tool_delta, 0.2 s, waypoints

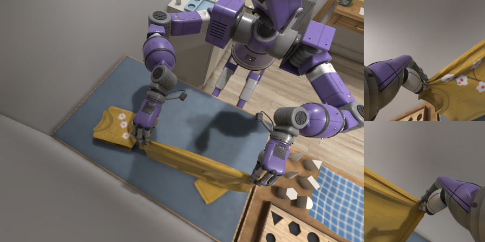R -107 548 165, -22 81 -54, -31 -58 -75, 0, tips 16 36 124, 22 50 126, 4 48 126, -12 47 122. L 252 548 42, -25 82 -52, 36 58 74, 0, tips 15 -36 125, 21 -51 126, 4 -50 127, -12 -47 122. Base. Camera 785, 3 92 40, 100 -3 0

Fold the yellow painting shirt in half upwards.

R503479504504501499500t506545473i495471484m501486491r500501500 L498525501496500500501t507455473i497528485m501516490r500500500
